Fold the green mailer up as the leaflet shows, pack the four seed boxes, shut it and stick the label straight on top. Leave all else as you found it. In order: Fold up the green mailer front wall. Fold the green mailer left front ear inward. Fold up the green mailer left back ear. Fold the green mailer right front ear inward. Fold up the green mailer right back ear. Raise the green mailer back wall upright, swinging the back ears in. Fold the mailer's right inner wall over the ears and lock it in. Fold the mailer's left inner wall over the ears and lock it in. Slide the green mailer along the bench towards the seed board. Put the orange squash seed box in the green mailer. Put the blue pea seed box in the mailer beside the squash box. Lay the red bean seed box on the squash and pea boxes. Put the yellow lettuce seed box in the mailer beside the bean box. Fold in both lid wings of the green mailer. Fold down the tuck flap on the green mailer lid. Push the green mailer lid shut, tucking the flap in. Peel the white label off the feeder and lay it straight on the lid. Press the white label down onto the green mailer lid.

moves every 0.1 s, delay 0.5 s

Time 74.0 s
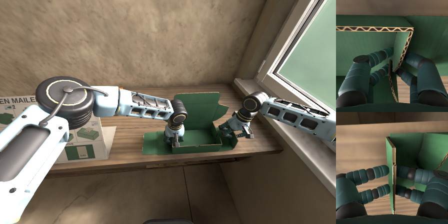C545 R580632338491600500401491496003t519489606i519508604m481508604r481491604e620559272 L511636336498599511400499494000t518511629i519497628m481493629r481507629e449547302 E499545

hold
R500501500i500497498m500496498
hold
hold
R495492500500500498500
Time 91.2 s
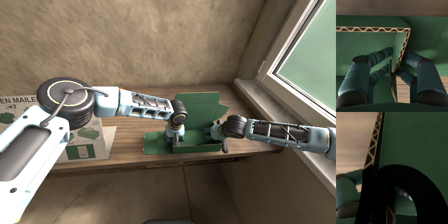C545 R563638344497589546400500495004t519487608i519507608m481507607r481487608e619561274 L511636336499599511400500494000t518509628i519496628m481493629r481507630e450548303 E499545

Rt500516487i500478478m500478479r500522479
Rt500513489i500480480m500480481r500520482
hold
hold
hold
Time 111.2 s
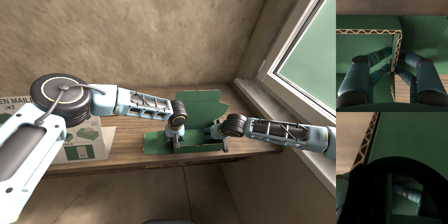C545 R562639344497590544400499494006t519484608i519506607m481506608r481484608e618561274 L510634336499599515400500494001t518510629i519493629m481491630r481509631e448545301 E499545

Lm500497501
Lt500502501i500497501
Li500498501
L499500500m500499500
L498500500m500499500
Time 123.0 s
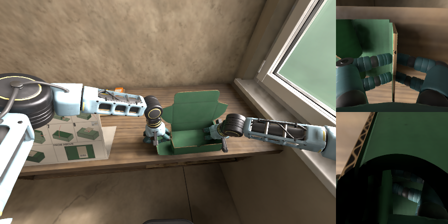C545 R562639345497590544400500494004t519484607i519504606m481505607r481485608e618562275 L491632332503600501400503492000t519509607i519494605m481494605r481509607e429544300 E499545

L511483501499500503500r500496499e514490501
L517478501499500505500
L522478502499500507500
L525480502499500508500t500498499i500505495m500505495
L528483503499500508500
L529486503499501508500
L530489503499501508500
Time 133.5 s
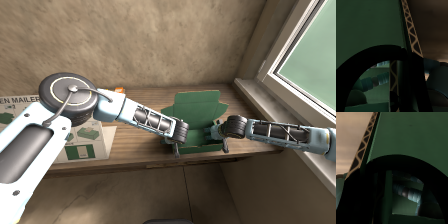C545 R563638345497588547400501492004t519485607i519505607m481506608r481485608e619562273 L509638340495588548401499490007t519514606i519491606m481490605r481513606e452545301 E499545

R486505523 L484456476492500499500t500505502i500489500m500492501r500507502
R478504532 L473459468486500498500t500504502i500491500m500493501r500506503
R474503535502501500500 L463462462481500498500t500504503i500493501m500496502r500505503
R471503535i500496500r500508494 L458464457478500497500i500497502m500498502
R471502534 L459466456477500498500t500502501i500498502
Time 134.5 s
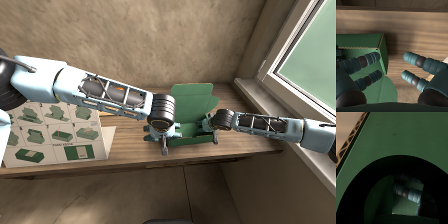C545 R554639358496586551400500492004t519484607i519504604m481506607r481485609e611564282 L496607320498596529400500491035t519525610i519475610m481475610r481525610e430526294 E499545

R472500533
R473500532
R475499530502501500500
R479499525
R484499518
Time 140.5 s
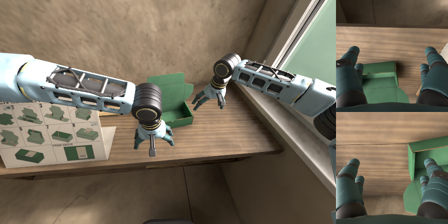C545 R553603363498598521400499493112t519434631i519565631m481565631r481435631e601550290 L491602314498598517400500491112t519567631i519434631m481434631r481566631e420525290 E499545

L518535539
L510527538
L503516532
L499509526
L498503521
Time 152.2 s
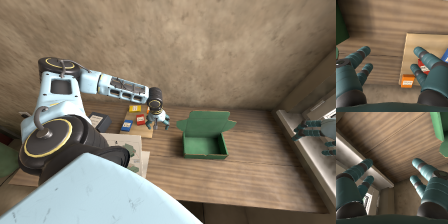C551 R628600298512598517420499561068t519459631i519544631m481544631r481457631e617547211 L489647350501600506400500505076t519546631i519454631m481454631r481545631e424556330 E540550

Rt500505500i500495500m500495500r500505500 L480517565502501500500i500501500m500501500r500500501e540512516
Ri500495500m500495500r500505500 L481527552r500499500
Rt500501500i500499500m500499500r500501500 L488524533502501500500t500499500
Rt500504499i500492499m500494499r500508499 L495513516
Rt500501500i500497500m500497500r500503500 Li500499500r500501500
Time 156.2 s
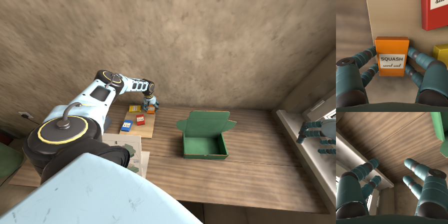C551 R628601297512598517420499561044t519470631i519530631m481530631r481470631e617547211 L474671399501600507400500508047t519531631i519468631m481468631r481531631e449572337 E540550

L498499498
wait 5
L501483497
L502468494
L506453480e466463498
L510450462e457462492
L516457443e457468488
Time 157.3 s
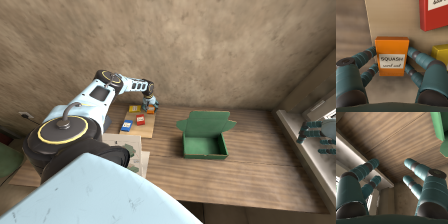C551 R628601297512598517420499561044t519470631i519530631m481530631r481470631e617547211 L474671399501600507400500508047t519531631i519468631m481468631r481531631e449572337 E540550

L521469430
L525482422499499500500
L526490419
L526495417499498500500
L527496417
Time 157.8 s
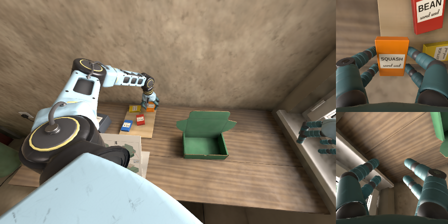C551 R628600297512598517420499561044t519470631i519530631m481530631r481470631e617547211 L476656391500600507400500508047t519531631i519469631m481468631r481531631e439561336 E540550

L529497420499498500500
L533498425499498499500
L541499436
L549499448
L561500464
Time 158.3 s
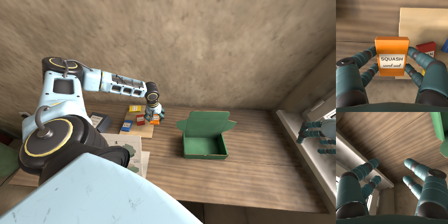C551 R629601298512598517420499561044t519470631i519530631m481530631r481470631e617547211 L486650359500600508400500506047t519531631i519469631m481468631r481531631e425557330 E540550

L570501477499500500500
L578502487
L583502493e583509507
L585502496e581508499
L586502497
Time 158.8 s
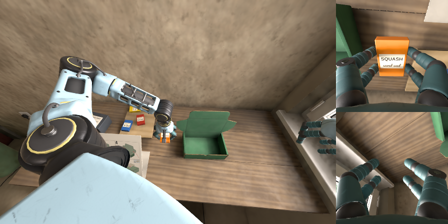C551 R629601298512598517420499561044t519470631i519530631m481530631r481470631e617547212 L503650332500600508400500504047t519531631i519469631m481468631r481531631e433559335 E540550

L582503498
L574507498
L556519498
L538532499
L520543500
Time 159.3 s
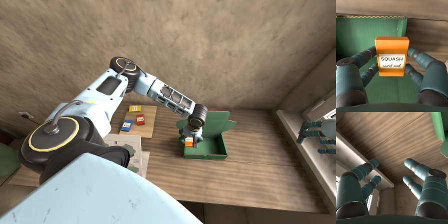C551 R628601297512598517421499561044t519470631i519530631m481530631r481470631e617547211 L536651327499600507400499504047t519531631i519469631m481468631r481531631e466562340 E540550

L508547501e518528480
L501541501e512522484
L499531501
L498518500
hold
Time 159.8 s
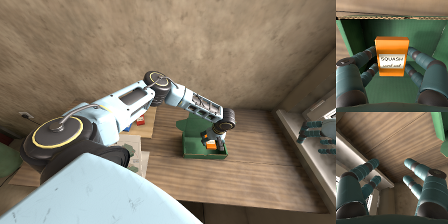C551 R628601297512598517421499561044t519470631i519530631m481530631r481470631e616547211 L562658327499600507400499504047t519531631i519469631m481468631r481531631e491570331 E540550

hold
hold
hold
hold
hold
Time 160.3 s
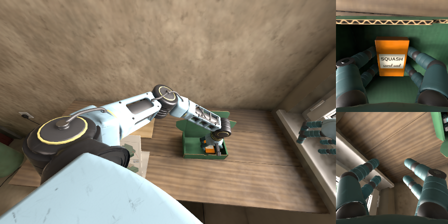C551 R628601297512598517420499561044t519470631i519530631m481530631r481470631e616547211 L563673327500600507400500504047t519531631i519469631m481468631r481531631e497579325 E540550

L498500500
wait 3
L499499500t500495499i500510498m500511498r500490498
Lt500498500i500503500m500504500r500497500
Lt500501500i500499500m500499500r500501500
Lt500503500i500497500m500497500r500503500
Lt500505500i500495500m500495500r500505500
Lt500506500i500494500m500493500r500507500
Lm500495500r500505500
Li500497500
L498496499
L498479499
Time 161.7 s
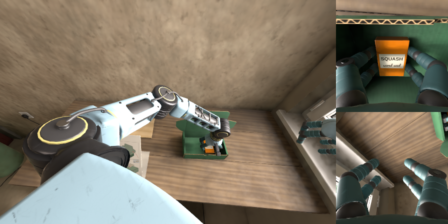C551 R628601297512598517420499561044t519470631i519530631m481530631r481470631e616547211 L563673327500600507400500504051t519533631i519467631m481467631r481533631e497579325 E540550

L497459499
L490445500
L477443499e472464525
L455456500
L434474500i500499500
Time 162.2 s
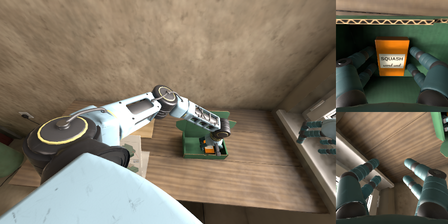C551 R628601297512598517420499561044t519470631i519530631m481530631r481470631e616547211 L563673327500600507400500504062t519539631i519461631m481461631r481539631e497579325 E540550

L419488501
L412494500
L410496500e422488506
L410497500t500501500m500499500r500501500e420489497
L411497502e418489488
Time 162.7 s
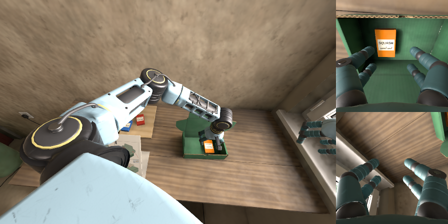C551 R628601297512598517420499561044t519470631i519530631m481530631r481470631e616547211 L556654327501600508400501504062t519539631i519461631m481461631r481539631e487567334 E540550

L413498506
L415499513499501501500
L417500520499503501500i500499500
L418502528500504501500
L420503535500504501500
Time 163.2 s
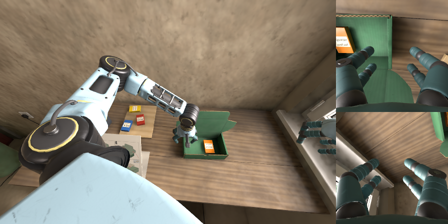C551 R628601297512598517420499561044t519470631i519530631m481530631r481470631e617547211 L521650328501600508400501504062t519539631i519461631m481461631r481539631e454561340 E540550

L421503540501504501500
L422503542501505501500m500499500r500501500
L422503543501505501500
L423505544501505501500
L428515541
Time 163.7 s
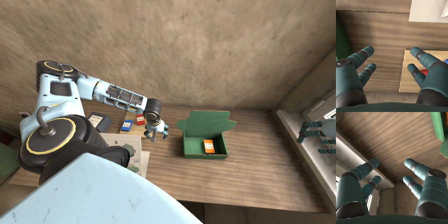C551 R629600298512598517420499561044t519470631i519530631m481530631r481470631e617547211 L486650335502600507400501507063t519540631i519460631m481460631r481540631e418558326 E540550

L436523537501503501500
L456521525e505503507
Le503505504
L492503504
hold
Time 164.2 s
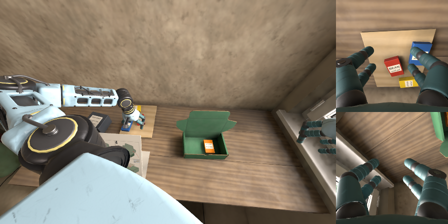C551 R629600298512598517420499561044t519470631i519530631m481530631r481470631e617547212 L454651354502600506401501514064t519540631i519460631m481460631r481540631e403556308 E540550

hold
hold
hold
hold
L501499498
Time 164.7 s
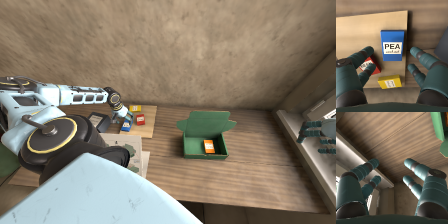C551 R629601298512598517420499561044t519470631i519530631m481530631r481470631e617547211 L437658364502600507401501517064t519540631i519460631m481460631r481540631e403557308 E540550

L502499498
hold
hold
hold
L500514499
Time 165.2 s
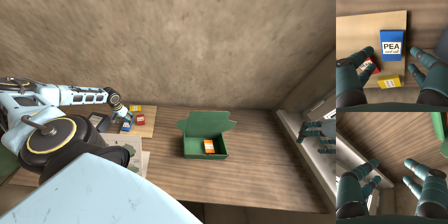C551 R629601298512598517420499561044t519470631i519530631m481530631r481470631e617547211 L437658364502600507401501517064t519540631i519460631m481460631r481540631e403557308 E540550

L500528499e515499524
L500536499
L500533498
L500521498
hold
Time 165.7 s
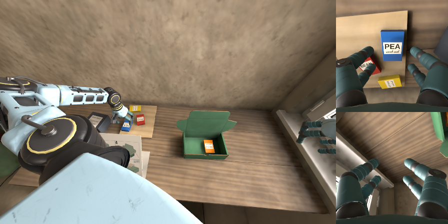C551 R629601298512598517420499561044t519470631i519530631m481530631r481470631e617547211 L437658364502600507401500517064t519540631i519460631m481460631r481540631e403557309 E540550

hold
Lt500495500i500505500m500505500r500495500
hold
Lt500495500m500505500r500495500
Lt500495500i500505500m500505500r500495500
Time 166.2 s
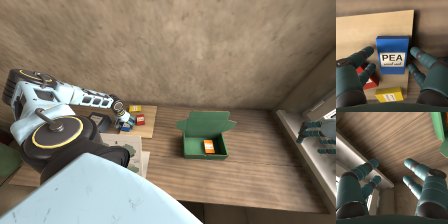C551 R629601298512598517420499561044t519470631i519530631m481530631r481470631e617547211 L437671364502600507401500517064t519540631i519460631m481460631r481540631e409558317 E540550

Lt500495500i500505500m500505500r500495500
Lt500495500i500505500m500505500r500495500
Lt500501500i500505500m500505500r500495500
Lt500501500i500505500m500500499r500500499
Lt500499500i500501500m500502500r500498500
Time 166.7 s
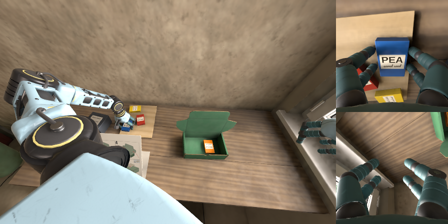C551 R629601298512598517420499561044t519470631i519530631m481530631r481470631e617547212 L437672364502600507401501517057t519535631i519463631m481464631r481536631e410558318 E540550

Lt500495500i500506500m500507499r500493499
Lt500491499i500511498m500513498r500487498
Lt500490498i500514497m500514497r500485497
hold
Li500512498r500485497
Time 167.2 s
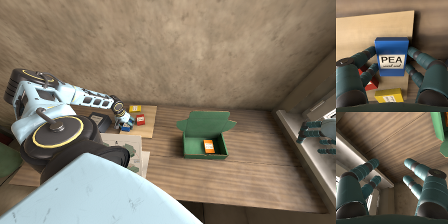C551 R629601298512598517420499561044t519470631i519530631m481530631r481470631e617547212 L437671364502600507401501517051t519534631i519467631m481467631r481533631e410558318 E540550

Li500511498
Lt500491499
L501500499500499500500
hold
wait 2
L502484498
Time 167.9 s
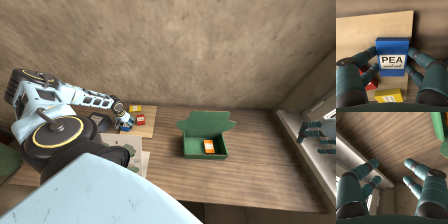C551 R629601298512598517420499561044t519470631i519530631m481530631r481470631e617547212 L437671364501600507401500517047t519532631i519469630m481469631r481532631e410558318 E540550

L506468496
L518453488
L533448478
L550457468500499500500
L563470461500497500500
L571483457500495500500
L575491455500495500500
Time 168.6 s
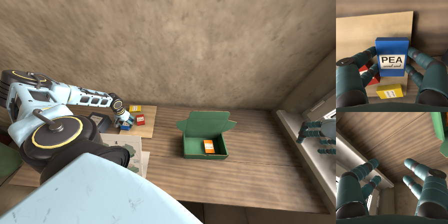C551 R629601298512598517420499561044t519470631i519530631m481530631r481470631e617547211 L438665363501600507401500516047t519531631i519469631m481469631r481532631e408557315 E540550

L576495454499495500500
L576497454499495499500
L577497457499495499500
L579498463500495499500e564515547
L581499472e575514544
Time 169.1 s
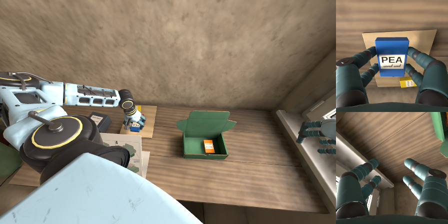C551 R629601298512598517420499561044t519470631i519530631m481530631r481470631e617547212 L461651349500600507401500512047t519531631i519469631m481469631r481532631e404555311 E540550

L583501481e582512537
L585502489e586512527
L586502494e585511517
L584503497
L579506499
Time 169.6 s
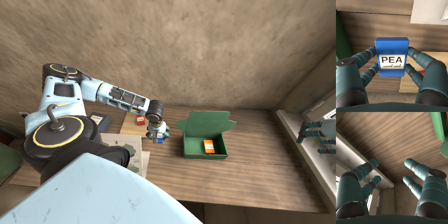C551 R629601298512598517421500561044t519470631i519530631m481530631r481470631e617547212 L494650332500600507400499505047t519531631i519469631m481469631r481532631e423561329 E540550

L562518499
L543531500
L523543500
L509548501
L501543501
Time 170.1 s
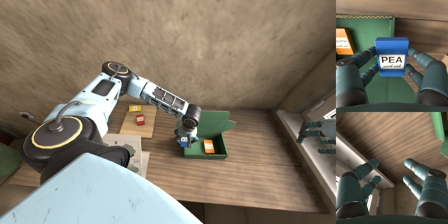C551 R628601297512598517421499561044t519470631i519530631m481530631r481470631e616547211 L530652328499600507400499504047t519531631i519469631m481469631r481532631e458566340 E540550

L498533502
L498519501e505509495
Le503502498
hold
hold
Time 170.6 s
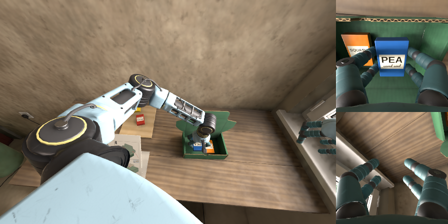C551 R628601297512598517420499561044t519470631i519530631m481530631r481470631e616547211 L545667327499600507400499504047t519531631i519469631m481469631r481532631e478575335 E540550

hold
L499500500
Lt500494499i500509499m500510498r500489498
L499500500t500498500i500503500m500503500r500496500
L498497501t500501500i500499500m500499500r500501500
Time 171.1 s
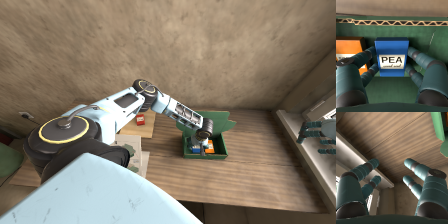C551 R628601297512598517420499561044t519470631i519530631m481530631r481470631e616547211 L545674328500600507400500504047t519531631i519469631m481469631r481532631e479579333 E540550

L498481501500499500500t500503500i500497500m500497500r500503500
L497461500t500501500i500500499m500500499r500501500
L490446500t500502500i500498500m500498500r500502500
L479443499t500506500i500494500m500494500r500506500e471469515
L457456499t500509500i500491500m500491500r500509500
L437473499t500505500i500495500m500494500r500505500
L423487499t500506500i500494500m500493500r500506500
L418493499t500505500i500495500m500494500r500505500
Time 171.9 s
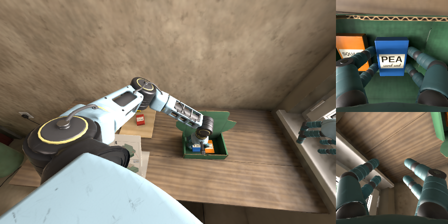C551 R628601297512598517420499561044t519470631i519530631m481530631r481470631e616547211 L544668328500600507400500503052t519534631i519466631m481466631r481534631e477576334 E540550

L421496502i500495500r500505500
L427497507499502501500t500504500i500495500m500495500r500505500
L434499516499513501500
L439500524500526501500t500503500i500496500m500496500r500504500
L444501534500536501500
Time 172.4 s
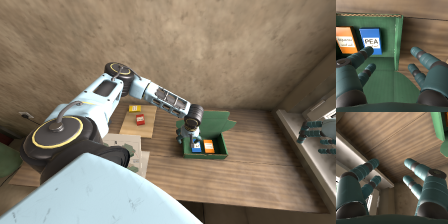C551 R628601297512598517420499561044t519470631i519530631m481530631r481470631e616547211 L526651328501600507400501503066t519541631i519459631m481459631r481541631e457566340 E540550

L448501541501541501500t500503500i500496500m500497500r500503500
L453502546501543500500t500503500
L457502547501543500500t500504500i500496500m500497500r500504500
L460502548501543500500r500503500
L461502548501544501500t500503500i500497500m500496500r500504500
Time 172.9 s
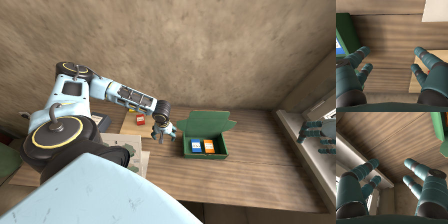C551 R628600298512598517420499561044t519470631i519530631m481530631r481470631e617547211 L496650334502600506401501516078t519547631i519453631m481453631r481547631e427561331 E540550

L461502548501544501500
L461504547501543500500t500502500i500498500m500497500
L461514544501536500500i500498500r500502500
L463522539501528500500
L474520526502517501500
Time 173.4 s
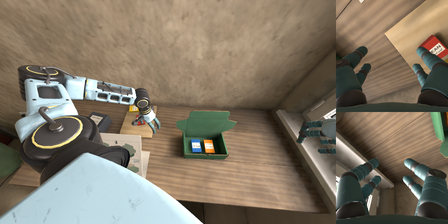C551 R629600298512598517420499561044t519470631i519530631m481530631r481470631e617547211 L477651353506600504429501570087t519552631i519449631m481449631r481551631e414558322 E540550

hold
L496503503
hold
hold
L500500498500500500500
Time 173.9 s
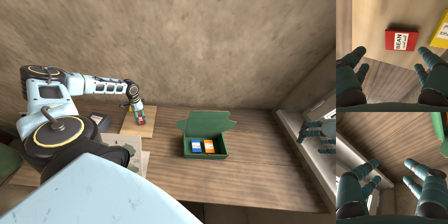C551 R629600298512598517420499561044t519470631i519530631m481530631r481470631e617547211 L460656373508600500478502598092t519554631i519446631m481446631r481554631e416559323 E540550

hold
hold
hold
hold
hold
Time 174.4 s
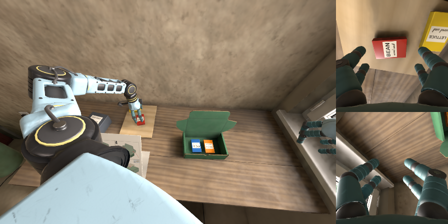C551 R629600298512598517420499561044t519470631i519530631m481530631r481470631e617547211 L457659377507600501486500599092t519554631i519446631m481446631r481555631e417559325 E540550

L500498498
hold
hold
L501499498
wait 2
L500499498
L501507498500498500500
L502520496500494500500
L503530496500493500500
L502533497
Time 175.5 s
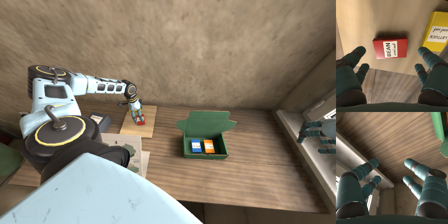C551 R629600298512598517420499561044t519470631i519530631m481530631r481470631e617547211 L457659376507600501486500599092t519554631i519446631m481446631r481555631e417559324 E540550

L502526498
hold
L500505498
hold
Lt500495500i500505500m500505500r500496500
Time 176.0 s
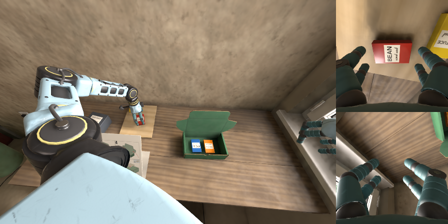C551 R629600298512598517420499561044t519470631i519530631m481530631r481470631e617547211 L458666376507600501480501598092t519554631i519446631m481446631r481555631e419561326 E540550

hold
Lt500495500i500505500m500505500r500496500
Lt500495500i500505500m500505500r500496500
Lt500494500i500505500m500505500r500496500
Lt500494500i500505500m500505500r500496500
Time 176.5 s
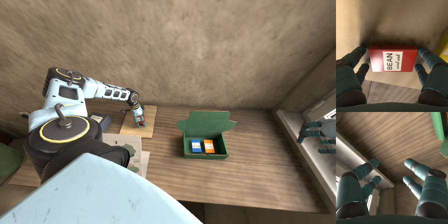C551 R629600298512598517420499561044t519470631i519530631m481530631r481470631e617547211 L458671375507600501479500598092t519554631i519446631m481446631r481555631e423564328 E540550

Lt500494500i500505500m500505500r500496500
Lt500500501i500501500m500501500r500496500
Lr500501500
Lt500495500i500507500m500506500r500495500
Lt500491499i500512500m500512500r500490500
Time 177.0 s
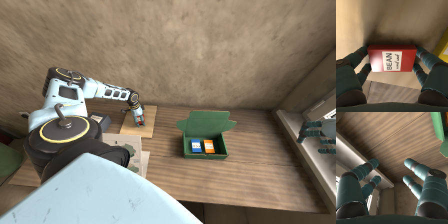C551 R629600298512598517420499561044t519470631i519530631m481530631r481470631e617547211 L458671375507600501479500598078t519547631i519453631m481453631r481549631e422564328 E540550

Lt500488499i500516500m500516500r500485500
Lt500489500i500516500
hold
hold
L501484498
L503469496
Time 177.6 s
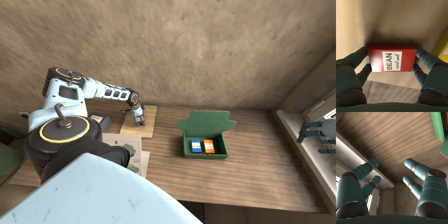C551 R629600298512598517420499561044t519470631i519530631m481530631r481470631e617547211 L458671375507600501479500598075t519545631i519454631m481455631r481546631e423564328 E540550

L509455488
L517451477500498500500
L526458465500487500500
L533468458500475500500
L537481455499466500500
L538490453499461500500
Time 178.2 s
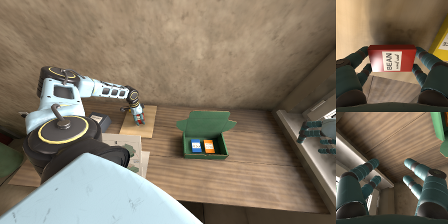C551 R629600297512598517420499561044t519470631i519530631m481530631r481470631e617547211 L458665375507600501479500598074t519545631i519455631m481455631r481546631e420562326 E540550

L538495453499459500500
L537497453499458500500
L539498453500458499500
L541498453500458499500
L545498456500458499500e532511524
